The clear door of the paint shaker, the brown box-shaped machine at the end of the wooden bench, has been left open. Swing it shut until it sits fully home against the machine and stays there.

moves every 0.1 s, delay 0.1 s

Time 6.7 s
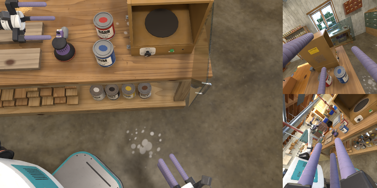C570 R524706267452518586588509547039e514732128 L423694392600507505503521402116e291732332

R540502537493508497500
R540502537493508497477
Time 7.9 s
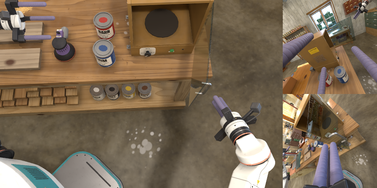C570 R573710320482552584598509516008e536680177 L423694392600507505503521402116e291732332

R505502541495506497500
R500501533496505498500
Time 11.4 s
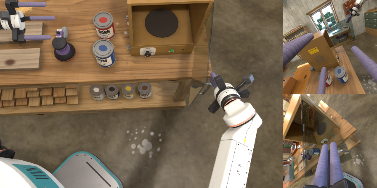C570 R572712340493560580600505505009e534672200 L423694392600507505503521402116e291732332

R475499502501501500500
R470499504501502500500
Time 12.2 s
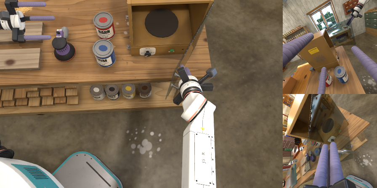C570 R543711349498558581600505498009e526659201 L422694392600507505503521402116e291732332

R461499525501502500500
R463499528501503500500
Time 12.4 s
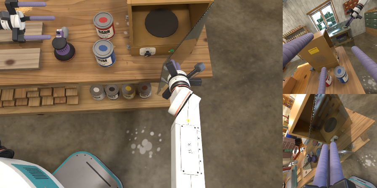C570 R534712355500558582600505497009e522655206 L422695392600507505503521402116e291732332

R466499530502503500500
R468499532502502500500
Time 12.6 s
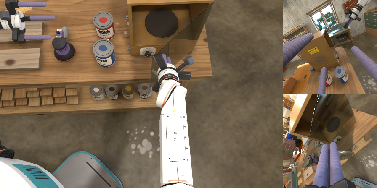C570 R527712362502557582600505494009e516650213 L423694392600507505503521402116e291732332

R471499534501502500500
R474499535501503500500
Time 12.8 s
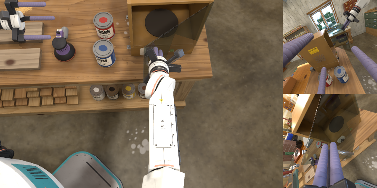C570 R520712370503556583600505493009e511647220 L422694392600507505503521402116e291732332

R476499537502503500500
R480498536502502500500
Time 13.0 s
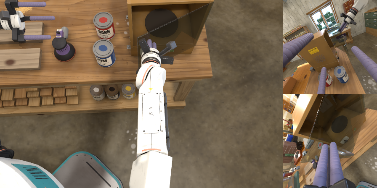C570 R514712378505556583599505491009e505646229 L422694392600507505503521402116e291732332

R484498534502502500500
R489498531
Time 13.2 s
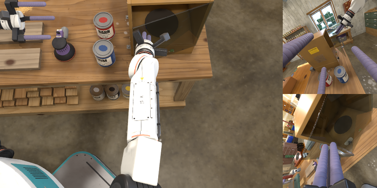C570 R510712387506555583599506489009e500647237 L422694392600507505503521402116e291732332

R491498528501502500500
R494498524501502500500
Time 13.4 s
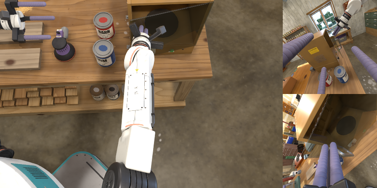C570 R508712394507555583599506488009e496649244 L422694392600507505503521402116e291732332

R495498520
R496499515501501499500
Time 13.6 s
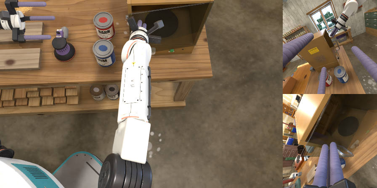C570 R507712399508555583599506487009e494652249 L422694392600507505503521402116e291732332

R497499512
R499498507501501500500
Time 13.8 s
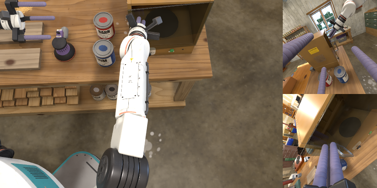C570 R506712403509554584599505486009e492654253 L422694392600507505503521402116e291732332

R500498503
R500498500
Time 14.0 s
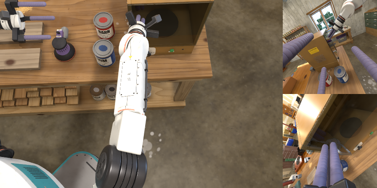C570 R506712405509554584599505486009e491655255 L422694392600507505503521402116e291732332

hold
hold
hold
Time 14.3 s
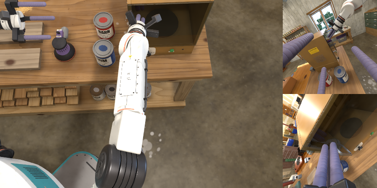C570 R506712405509554584599505486009e491656255 L422694392600507505503521402116e291732332

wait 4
R500498494
R500498489
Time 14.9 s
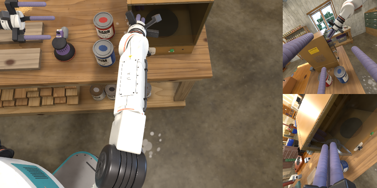C570 R506712405509554584599505486009e491656255 L422694392600507505503521402116e291732332

R500496480
R500495472500500500531
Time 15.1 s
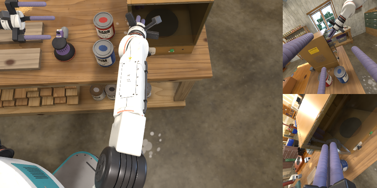C570 R506711402509554584599505486009e491654253 L422694392600507505503521402116e291732332

R499493464
R498493458499500500540
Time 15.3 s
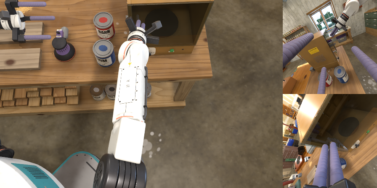C570 R506710396509553584599505486012e491650249 L422694392600507505503521402116e291732332

R498493455499500500540
R498493454499500500540
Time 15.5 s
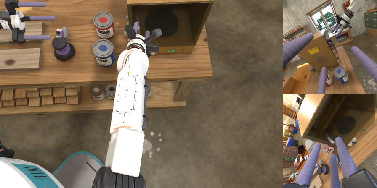C570 R505709387510554584599505485056e490644241 L422694392600507505503521402116e291732332

R499493457499500500540
R499494461499500500536
